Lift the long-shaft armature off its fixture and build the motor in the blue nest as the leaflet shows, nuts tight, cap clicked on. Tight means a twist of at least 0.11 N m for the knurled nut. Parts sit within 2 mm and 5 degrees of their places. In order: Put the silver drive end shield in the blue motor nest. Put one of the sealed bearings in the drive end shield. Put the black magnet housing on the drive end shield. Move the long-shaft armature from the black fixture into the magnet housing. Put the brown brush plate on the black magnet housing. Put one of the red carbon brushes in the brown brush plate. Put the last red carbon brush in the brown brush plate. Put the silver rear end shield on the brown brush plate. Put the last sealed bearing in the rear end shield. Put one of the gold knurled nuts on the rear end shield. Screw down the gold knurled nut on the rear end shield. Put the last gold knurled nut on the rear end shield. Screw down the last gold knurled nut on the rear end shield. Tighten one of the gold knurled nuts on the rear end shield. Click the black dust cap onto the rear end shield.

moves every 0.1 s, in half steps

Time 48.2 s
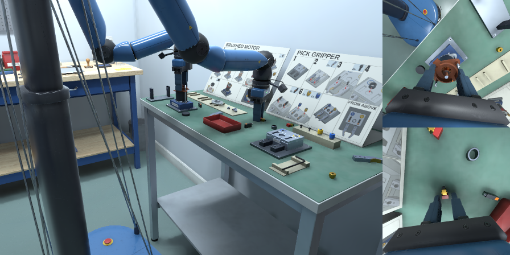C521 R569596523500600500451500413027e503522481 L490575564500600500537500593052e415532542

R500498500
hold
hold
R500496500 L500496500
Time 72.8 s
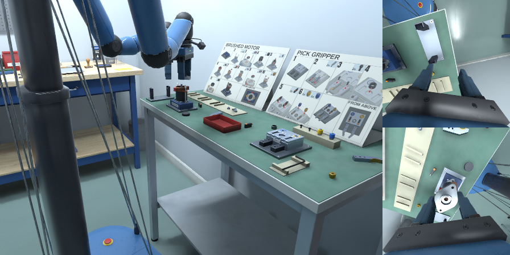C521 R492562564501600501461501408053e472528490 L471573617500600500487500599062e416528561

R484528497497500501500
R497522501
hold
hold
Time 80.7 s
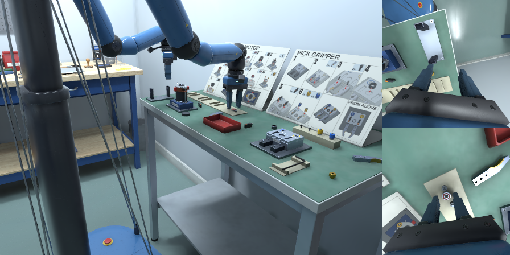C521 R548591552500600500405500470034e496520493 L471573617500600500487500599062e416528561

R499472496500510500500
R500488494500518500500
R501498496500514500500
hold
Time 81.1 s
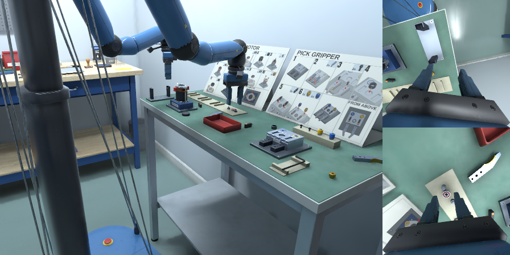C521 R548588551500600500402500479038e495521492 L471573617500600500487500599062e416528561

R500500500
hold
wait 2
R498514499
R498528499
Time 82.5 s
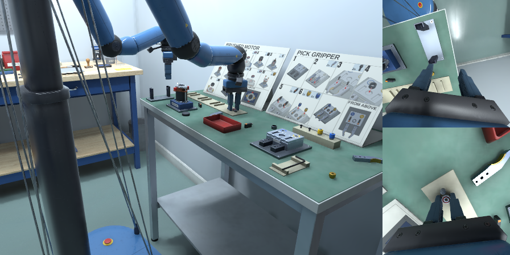C521 R548594551500600500402500479021e496520493 L471573617500600500487500599062e416528561

hold
R498496499 L503498499500498500472
R498476499 L508496496500492500500
R494452500500498500500 L518500491500482500500
R466440506500492500500 L538522481501466498500
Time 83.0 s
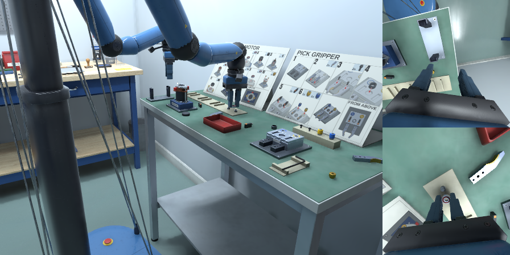C521 R547589552500600500402500479021e495521492 L473572616500600500480500598062e417528561

R434438514500484500500 L553548474501450498500
R416440518500478500500 L558558473500444500500
R409446520499476502500 L557556475500448500500
R406450521499476502500 L545544479501460498500
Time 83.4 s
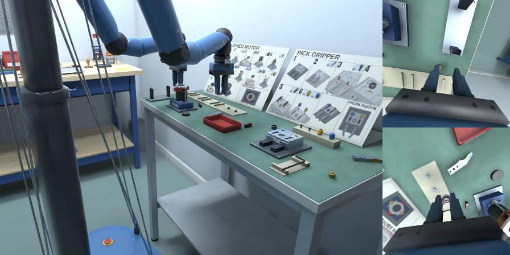C521 R531576555501600500407501464021e485526489 L485584610499600500444500583034e423525561

R404452520499474502500 L530528487501472498500
R404450520499474502500 L515514494501486498500
R404450520500476500500 L504502499501496498500
R404450520505476497500
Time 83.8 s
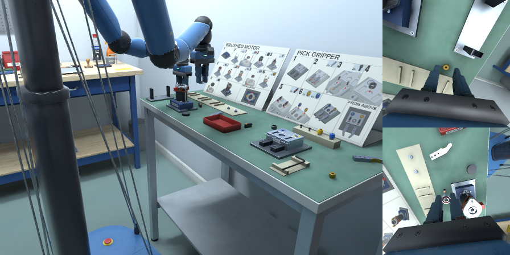C521 R510565560501600501415501447021e478528489 L490588609500600500433500574034e425524561

R407456519511476498500 L498500499
R416484516504478499500
R434512514495482503500
R461532508492490504500
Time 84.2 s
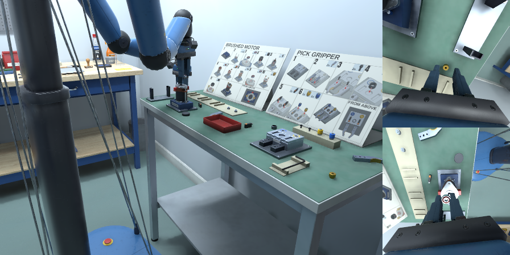C521 R492561563502600503425503434020e471529489 L489588609500600500433500575034e425524561

R486540504492496504500
R497528501
hold
hold
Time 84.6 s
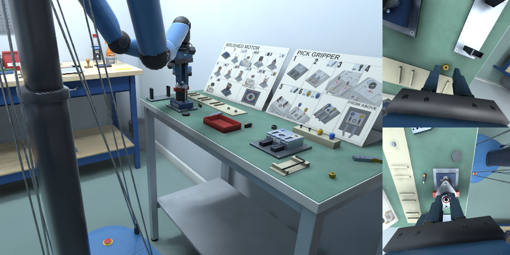C521 R490566564500600500426500433020e471529489 L490588609500600500433500575034e425524561

hold
R500502500
R501506503
R501506503
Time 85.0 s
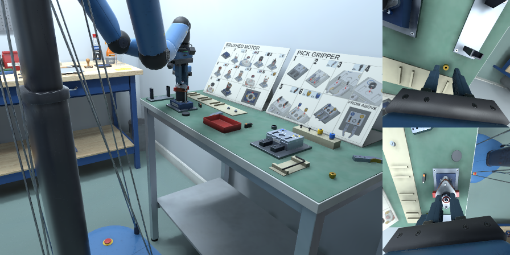C521 R490567564500600500426500433021e471529489 L489588609500600500433500575034e425524561

R500506500
R500506500
R498504499
R498504499
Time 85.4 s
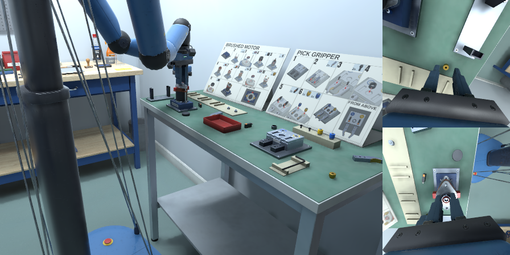C521 R490568564500600500426500433021e471529489 L490588609500600500433500575034e425524561

R501504498
hold
R500500500
hold
hold
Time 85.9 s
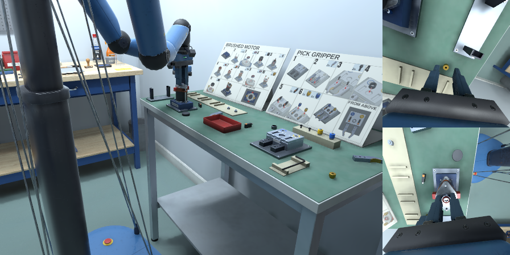C521 R490569564500600500426500433021e471529489 L490588609500600500433500575034e425524561

R500502500 L501512498
R500504500 L501526498
L501530498
L501524498
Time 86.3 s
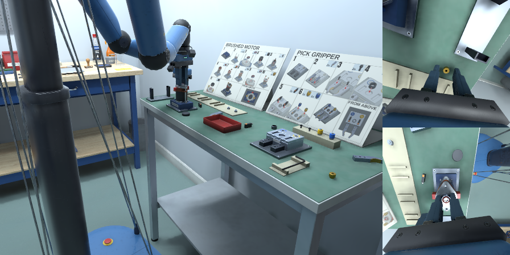C521 R490569564500600500426500433021e471529489 L490593608500600500433500575034e426524562

L500514500
hold
hold
R500502500500500500515 L498500499500500500475
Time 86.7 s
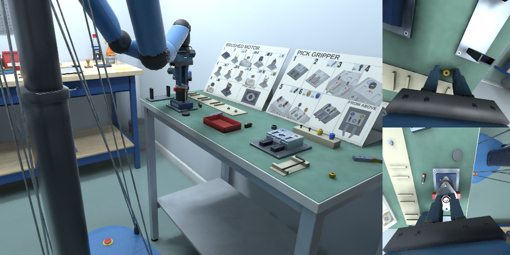C521 R490569564500600500426500433021e471529489 L490595608500600500433500575034e426524562

R500502500500500500507
hold
hold
hold
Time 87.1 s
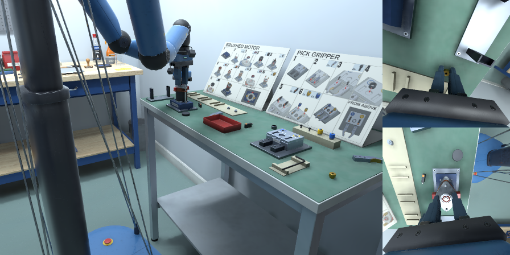C521 R490569564500600500426500433028e471529489 L489595608500600500433500575015e426524561

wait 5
L502500501
hold
hold
hold
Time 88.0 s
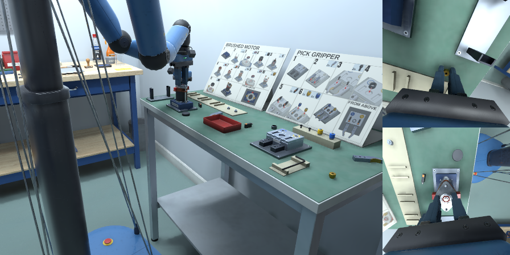C521 R490570564500600500426500433028e471529489 L490595608500600500433500575015e426524562

R500480500 L500488500
R504462495500502500500 L500478500
R521466475503510499500 L500476500
R541484453504518499500 L499480497
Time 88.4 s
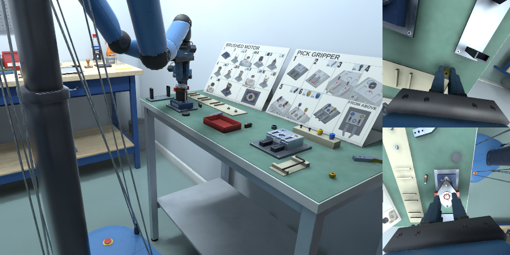C521 R491564563500600501425500434028e471529488 L490592609500600500433500575015e425524561

R555506438500522500500 L501488498
R561520432496522501500
R561526432496524501500
R560528434498524499500
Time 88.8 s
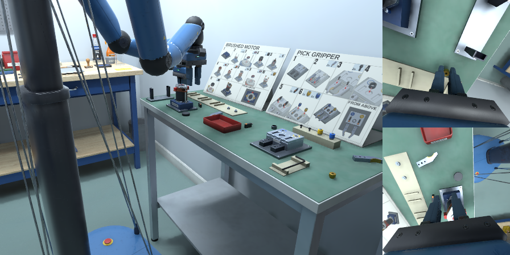C521 R505567547500600500413500450028e473532478 L490590608500600500433500575015e425524561

R560528434500524500500
R559526433500524500500
R559524433501522498500
R555524436499522497500
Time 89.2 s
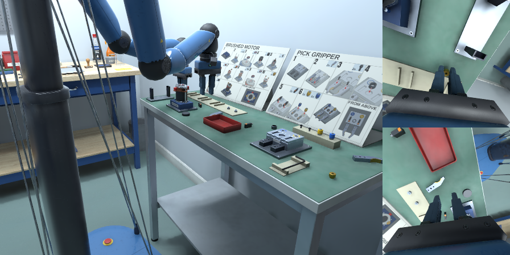C521 R519573533500600501406500466028e473534470 L490590608500600500433500575015e425524561

R542518451498518499500
R527512469500512500500
R513506486
R503502497
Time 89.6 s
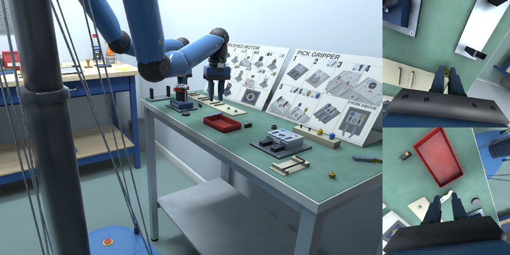C521 R525576525499600500403500476028e473534467 L490590608500600500433500575015e425524561

hold
hold
B499499500
B495494500
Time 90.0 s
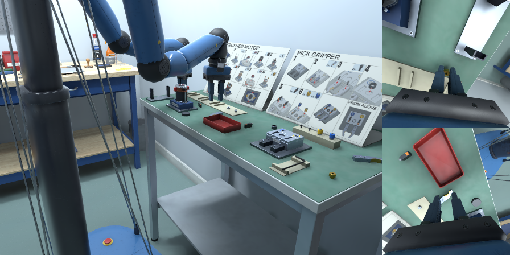C521 R525576525500600500403500475028e473534467 L490590608500600500433500575015e425524561

B487487500
L499496496 B481481499
B480480499
B486486500
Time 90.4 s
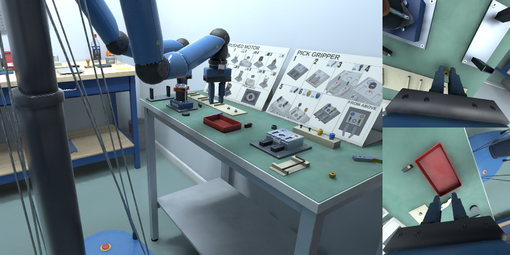C521 R525576515500600500403500476028e472534457 L490590598500600500433500575015e425524551

hold
hold
hold
hold
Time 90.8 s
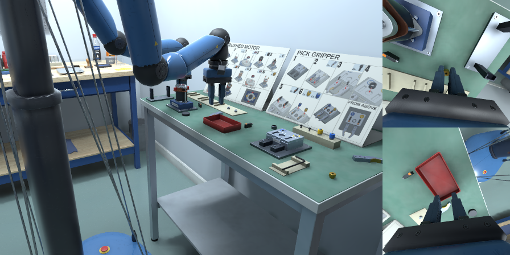C521 R525576513500600500403500476028e472534455 L489590596500600500433500575015e425524549

hold
hold
hold
hold
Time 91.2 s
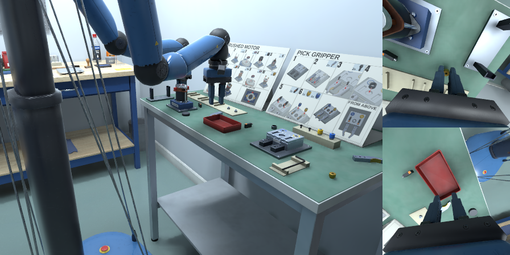C521 R525576512500600500403500476028e472534455 L489589596500600500433500575015e425524549

R501500504
hold
R502498501500502500506 L501496504
R511486480500504500500 L499472497
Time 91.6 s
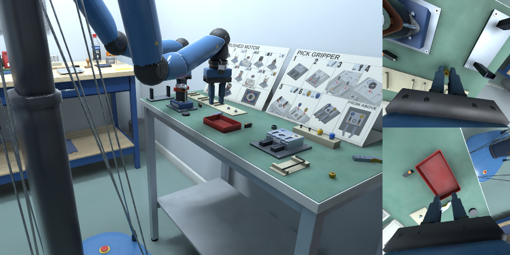C521 R525576513500600500403500476028e472534455 L489590597500600500433500575015e425524549

R525480458500510500500 L499450489500496500500
R542488432500516500500 L498442482500482500500
R554498415500520500500 L496446480500464500500
R558502410500524500500 L498462482499446502500
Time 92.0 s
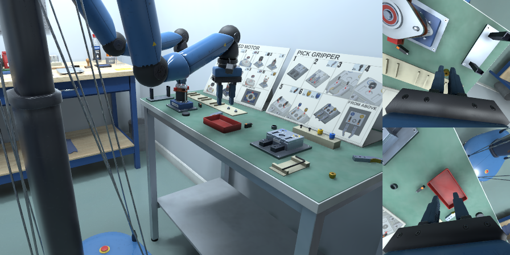C521 R534574499500600501401500487034e473535452 L489578594501600500423500564015e424525548

R560502411498524499500 L497476484499432502500
R562504411498524499500 L498482482500428500500
R562502409498524499500 L498482480498428499500
R561502407498524499500 L497480478498428499500
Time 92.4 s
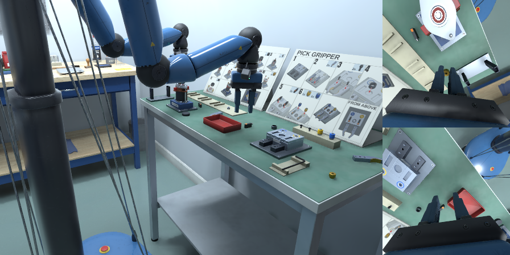C521 R547574479499600501400499506034e476534449 L488573590500600500401500516015e423526546

R561502407498524499500 L496480475500428500500
R563502407499524497500 L496482475500428500500
R562502409499524497500 L498482476500428500500
R562502409498524499500 L497484478500428500500
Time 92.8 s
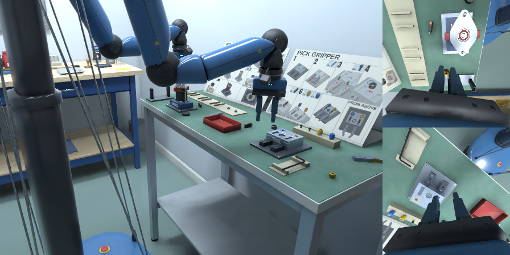C521 R561575459500600501403500524034e484533447 L488569584500600500408500461015e421528543

R562502409498524499500 L495484477500428500500
R562502409498524499500 L496482475498428499500
R561502409498522499500 L498482476497428501500
R561500407498522499500 L498482476500428500500
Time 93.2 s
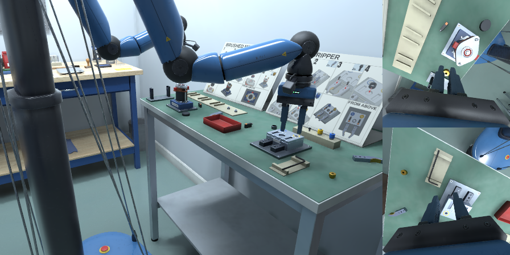C521 R574576439499600500409499541034e496529442 L487565579500600500443500418015e420528541

R562500409501524498500 L498482476501428498500
R562502409501524498500 L495484477501428496500
R556512416498522499500 L494488479502428494500
R544532433498518499500 L496492482500430494500
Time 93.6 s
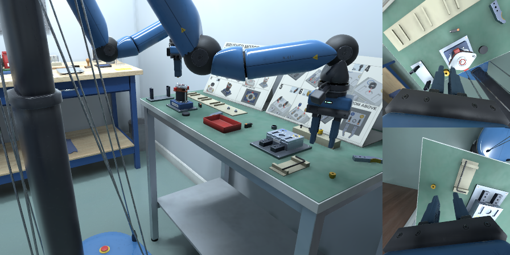C521 R588577419499600501418499557034e510521434 L486562574503600502495502400015e418530538

R530548455498512499500 L497500484499440497500
R518550479499506497500 L498518487496464505500
R506540494499502497500 L499526491496486507500
R500522500 L501516498496498505500
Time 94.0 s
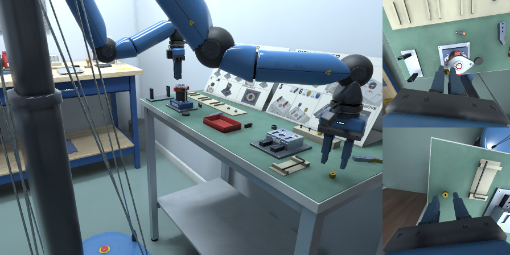C521 R592588412500600500421500562034e515517430 L486565571501600500525500403015e417530537

L500504500
L498498499500500500500
hold
L498500499
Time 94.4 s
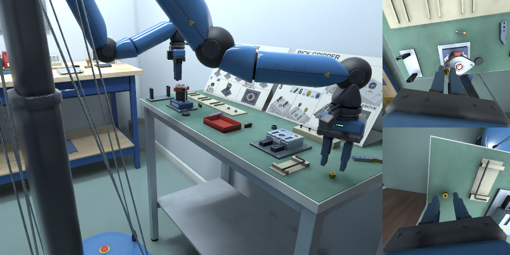C521 R592588412500600500421500561034e515517431 L486565571500600500525500403015e417530537

L498504499
L499506497
L498506499
L498506499
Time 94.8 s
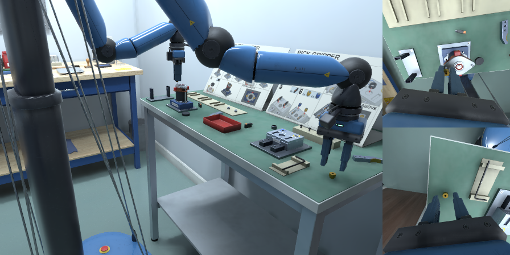C521 R592588412500600500421500561034e515517431 L485566571500600500525500403015e417530537

L500506500
R500500500 L500506500
L500506500
hold
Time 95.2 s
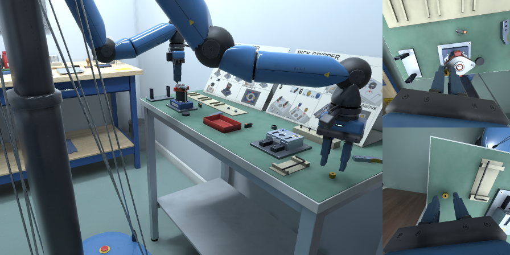C521 R592588412500600500421500561034e515517431 L485567571500600500525500403015e417530537

hold
L500500500
L500494500
hold
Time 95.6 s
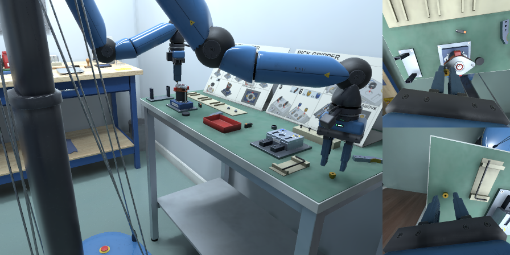C521 R592588412500600500421500561034e515517431 L485567571500600500525500403015e417530537

L502496501
L500500500
L500504500
L500506500
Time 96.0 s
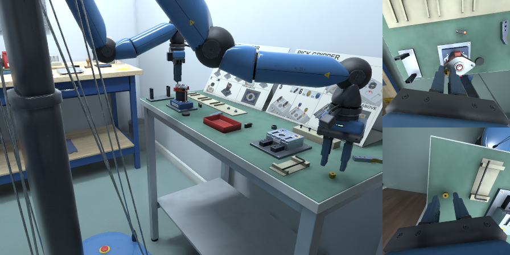C521 R592588412500600500421500561034e515517431 L486567571500600500525500403015e417530537

L500506500
L500506500
hold
hold
L500500500
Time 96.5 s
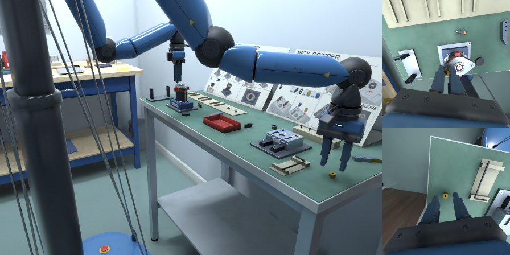C521 R592588412500600500421500561034e515517431 L486567571500600500525500403015e417530537

L500494500
hold
hold
L499500497
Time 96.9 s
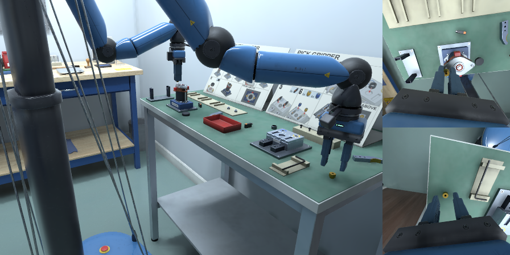C521 R592588412500600500421500561034e515517431 L486566571500600500525500403015e417530537

L499502497
L500506500
L500508500
hold
